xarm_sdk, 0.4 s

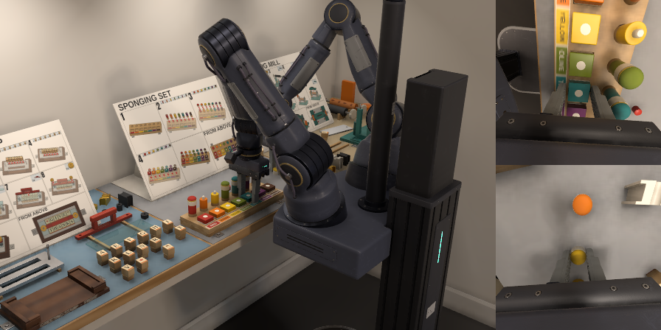R 387 -105 17, 0 0 -100, 100 -9 0, 24. L 299 133 38, 0 1 -100, 100 1 0, 39. Base. Camera -777 1362 840, 61 -69 -40, -75 -66 1
right.set_servo_cartesian([387.3, -104.7, 16.7, -179.9, 0.0, 85.0])
right.set_gripper_position(183)
left.set_servo_cartesian([299.4, 132.9, 37.7, 179.9, -0.5, 90.4])
left.set_gripper_position(301)
base.move(0.0, 0.0, 0.0)

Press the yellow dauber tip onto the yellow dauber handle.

right.set_servo_cartesian([386.6, -107.2, 45.7, -179.9, -0.1, 85.0])
right.set_gripper_position(1)
left.set_servo_cartesian([300.3, 132.7, 72.0, 179.8, -0.5, 90.4])
